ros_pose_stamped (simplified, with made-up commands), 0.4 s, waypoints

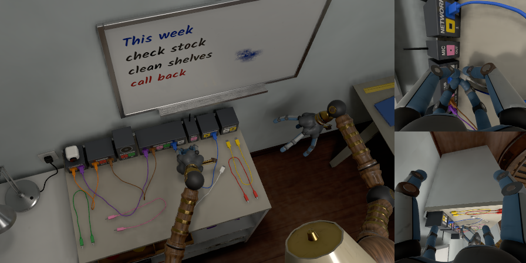R 744 -405 94, 9 49 -86, -59 73 35, 195, tips 0 -110 179, 109 0 179, 0 109 179, -109 0 179. L 815 106 65, 75 -12 -65, -52 -73 -45, 15, tips 0 22 178, 13 0 174, 0 -13 174, -18 -6 177. Base. Camera 67 357 1755, 44 -17 -88, -29 -96 4
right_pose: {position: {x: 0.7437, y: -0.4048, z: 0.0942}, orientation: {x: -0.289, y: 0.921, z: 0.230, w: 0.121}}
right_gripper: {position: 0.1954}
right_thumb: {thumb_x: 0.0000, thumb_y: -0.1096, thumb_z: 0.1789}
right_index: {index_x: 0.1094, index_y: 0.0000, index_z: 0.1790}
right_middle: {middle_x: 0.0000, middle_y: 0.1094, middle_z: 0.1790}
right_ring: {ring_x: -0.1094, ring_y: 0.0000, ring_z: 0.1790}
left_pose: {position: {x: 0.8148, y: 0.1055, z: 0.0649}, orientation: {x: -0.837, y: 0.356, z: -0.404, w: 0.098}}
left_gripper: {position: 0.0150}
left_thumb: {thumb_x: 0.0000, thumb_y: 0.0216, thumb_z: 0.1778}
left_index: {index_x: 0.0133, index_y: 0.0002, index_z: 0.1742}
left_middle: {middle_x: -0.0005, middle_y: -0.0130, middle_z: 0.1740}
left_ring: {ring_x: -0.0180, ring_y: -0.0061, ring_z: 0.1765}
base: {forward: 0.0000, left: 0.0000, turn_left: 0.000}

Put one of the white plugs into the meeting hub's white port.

right_pose: {position: {x: 0.7434, y: -0.4048, z: 0.0943}, orientation: {x: -0.289, y: 0.921, z: 0.230, w: 0.120}}
left_pose: {position: {x: 0.8231, y: 0.1172, z: 0.0587}, orientation: {x: -0.863, y: 0.291, z: -0.396, w: 0.116}}
left_gripper: {position: 0.0129}
left_thumb: {thumb_x: 0.0000, thumb_y: 0.0187, thumb_z: 0.1760}
left_index: {index_x: 0.0149, index_y: 0.0002, index_z: 0.1752}
left_middle: {middle_x: -0.0001, middle_y: -0.0145, middle_z: 0.1750}
left_ring: {ring_x: -0.0140, ring_y: -0.0001, ring_z: 0.1748}
